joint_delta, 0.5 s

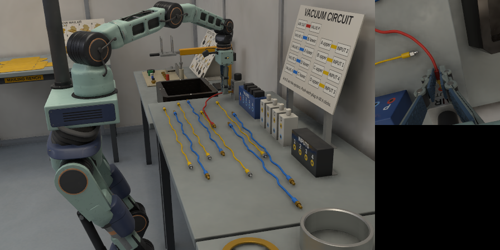R joints -36 74 5 36 -5 70 39, 585 423 48, 0 1 -100, 1 100 1, 10. Torso joints 392. Base. Camera 92 -1393 564, 16 93 -34, 98 -19 -5

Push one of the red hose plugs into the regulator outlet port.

R519508505482504471478490 B500500500
